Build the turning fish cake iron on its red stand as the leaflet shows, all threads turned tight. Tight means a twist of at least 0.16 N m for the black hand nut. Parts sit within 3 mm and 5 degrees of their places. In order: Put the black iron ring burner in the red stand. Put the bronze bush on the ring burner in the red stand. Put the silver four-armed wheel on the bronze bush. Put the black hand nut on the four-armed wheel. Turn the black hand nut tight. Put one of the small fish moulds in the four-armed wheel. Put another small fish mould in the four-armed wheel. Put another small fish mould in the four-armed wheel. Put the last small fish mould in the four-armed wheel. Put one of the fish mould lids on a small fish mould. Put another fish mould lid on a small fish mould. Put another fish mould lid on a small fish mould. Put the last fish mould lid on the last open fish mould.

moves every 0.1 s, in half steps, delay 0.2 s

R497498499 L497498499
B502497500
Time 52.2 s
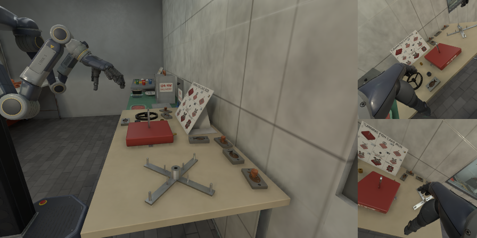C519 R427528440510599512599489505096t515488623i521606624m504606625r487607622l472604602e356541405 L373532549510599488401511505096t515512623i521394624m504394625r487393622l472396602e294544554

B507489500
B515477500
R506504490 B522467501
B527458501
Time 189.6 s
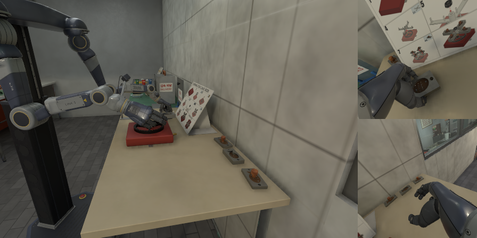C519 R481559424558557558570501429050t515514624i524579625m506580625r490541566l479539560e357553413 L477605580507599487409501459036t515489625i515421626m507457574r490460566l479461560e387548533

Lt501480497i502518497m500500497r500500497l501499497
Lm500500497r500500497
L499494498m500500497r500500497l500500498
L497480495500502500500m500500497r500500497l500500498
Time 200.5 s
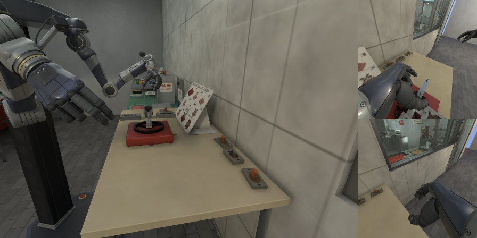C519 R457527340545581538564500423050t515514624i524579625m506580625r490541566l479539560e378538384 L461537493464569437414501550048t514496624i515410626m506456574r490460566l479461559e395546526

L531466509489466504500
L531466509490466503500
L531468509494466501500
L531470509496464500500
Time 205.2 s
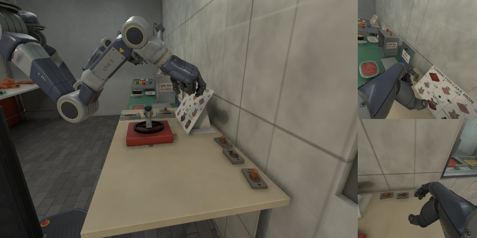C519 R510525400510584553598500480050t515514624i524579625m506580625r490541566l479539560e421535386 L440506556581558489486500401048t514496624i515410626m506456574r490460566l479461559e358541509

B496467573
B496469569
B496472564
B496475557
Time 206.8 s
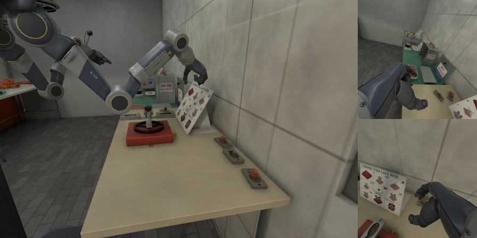C519 R518525460485584552596500528050t515514624i524579625m506580625r490541566l479539560e446535408 L383506566577558527533500406048t514496624i515410626m506456574r490460566l479461559e331541484

R497502499 L497502499
R497510499e501512502 L497512499e501512502
R497522499e501524502 L497524499e501524502
R497532499e503534501 L497534499e501534502
R499540498e500540500 L499540498e500540500
R499550498e497546499 L498548497e498546497
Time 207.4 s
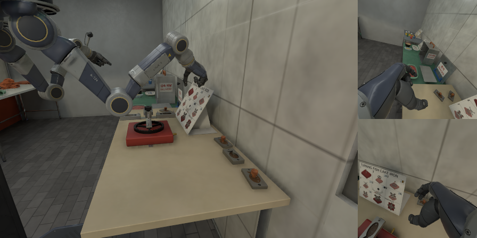C519 R518528460485584552596500528050t515514624i524579625m506580625r490541566l479539560e446538408 L383509566577558527533500406048t514496624i515410626m506456574r490460566l479461559e331543484

R497550499e496546500 L496550498e499546494
R496544498e498542501 L497544499e501542497
R496538498e500540500 L497540499e501540502
R497538499e501540502 L497540499e501540502
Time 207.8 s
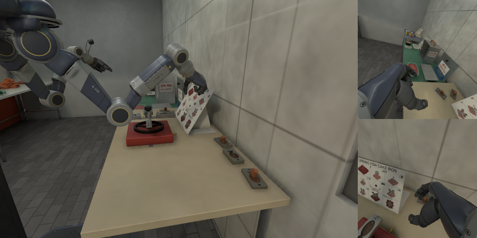C519 R518539460485584552596500528050t515514624i524579625m506580625r490541566l479539560e445547408 L383520565577558527534500406048t514496624i515410626m506456574r490460566l479461559e330553483

R497540499e501540502 L497542499e500540500
R499538498e501538502 L499538498e501540502
R499538498e500540500 L498538497e501540502
R497538499e503540501 L496536498e501540502
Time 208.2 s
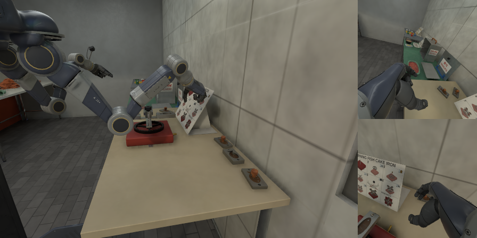C519 R518548460485584552596500528050t515514624i524579625m506580625r490541566l479539560e445557408 L383529566577558527533500406048t514496624i515410626m506456574r490460566l479461559e331562483

R497538499e501540502 L497540499e501540502
R497540499e501540502 L497540499e501540502
R497540499e500540500 L499542498e500540500
R499540498e500540500 L499540498e500540500
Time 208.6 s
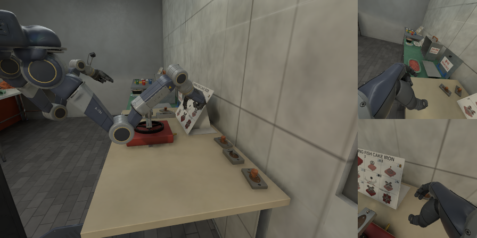C519 R518557460485584552596500528050t515514624i524579625m506580625r490541566l479539560e445566408 L383538565577558527533500406048t514496624i515410626m506456574r490460566l479461559e331571483

R499536498e501538502 L497538499e501538502
R497536499e501538502 L497538499e501538502
R497536499e501538502 L497536499e501538502
R497538499e500540500 L499536498e501538502
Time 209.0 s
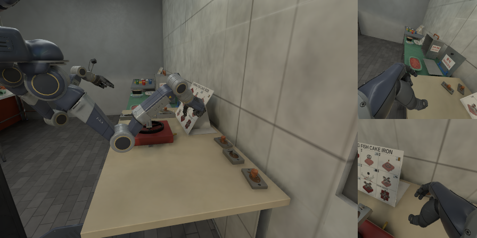C519 R518566460485584552596500528050t515514624i524579625m506580625r490541566l479539560e445574408 L384547565577558527533500406048t514496624i515410626m506456574r490460566l479461559e331580483

R499538498e500540500 L499538498e501538502
R498534497e503538501 L497534499e502538503
R499524498e507534503 L497526499e503534510
R497512499e507520503 L499514498e502520508
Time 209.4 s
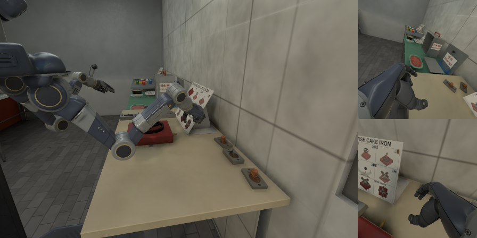C519 R518574460485584552596500528050t515514624i524579625m506580625r490541566l479539560e445583408 L384555565577558527533500406048t514496624i515410626m506456574r490460566l479461559e331589483

R497504499
hold
L496500498
hold
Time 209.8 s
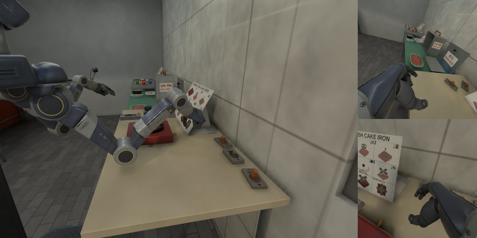C519 R518578460485584552596500528050t515514624i524579625m506580625r490541566l479539560e446588408 L384559566577558527534500406048t514496624i515410626m506456574r490460566l479461559e331593485

hold
Ri500501500
Rt500496501i499506501m500493497
Rt500488501i496515501m499478485
Rt500480499i495521499m499468467
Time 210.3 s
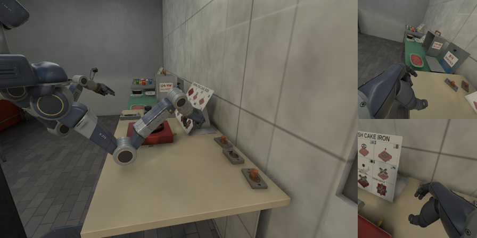C519 R518578460485584552596500528051t515514625i524580626m506579625r490541566l479539560e446588408 L383559565577558527533500406048t514496624i515410626m506456574r490460566l479461559e331593484

Rt500479498i494517498m500476460
Ri495511498m501488471
Rm501496487
Rm500498493
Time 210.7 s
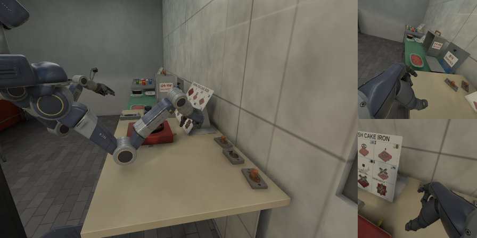C519 R518578460485584552596500528068t515491624i517603625m505546586r490541566l479539560e446588408 L383559565577558527533500406048t514496624i515410626m506456574r490460566l479461559e331593484

Rm500500495
hold
R501498497t500508501i499497501
R511502487503500501500t500515501i499488501
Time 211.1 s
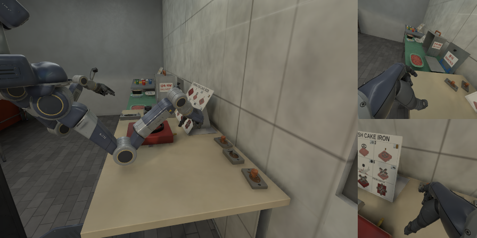C519 R518578460485584552596500528071t515488623i515604624m506543575r490541566l479539560e446588408 L383559565577558527533500406048t514496624i515410626m506456574r490460566l479461559e331593484

R526508473505502501500t500508501i500488501
R548514455505502501500t500506500i500496500
R565518441507504500500i500501500
R572520434505504501500t500509501i500495501m500500499r500500499l500500499
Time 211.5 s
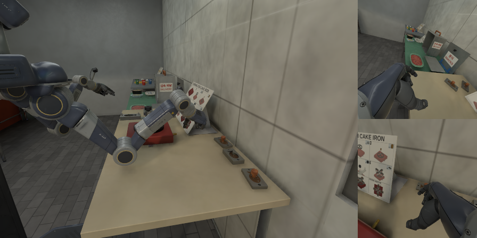C519 R522579456484583554596500527054t515499624i515592626m506544575r490541566l479539560e447588407 L383559565577558527533500406048t514496624i515410626m506456574r490460566l479461559e331593484

R574522433503504501500t500501500i500498500r500499500l500499500
R576520432496504498500t500506500i500496500
R574520433491504496500t501512500i501490501m500500497r500500497l500500498
R574520433483506494500t500497500i500501500m500500501r500501500l500501500
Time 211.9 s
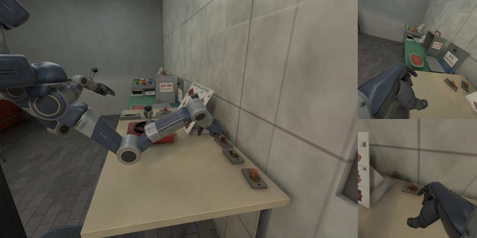C519 R539584442485581557597501525048t515505625i515591626m506544574r490540566l479539560e453583402 L384559565577558527533500406048t514496624i515410626m506456574r490460566l479461559e331593484

R573520436477506493500t500493500i500504499l500500501
R572518437473504493500m500500502r500500502l500500501
R568516441470504492500
R554512454474504492500
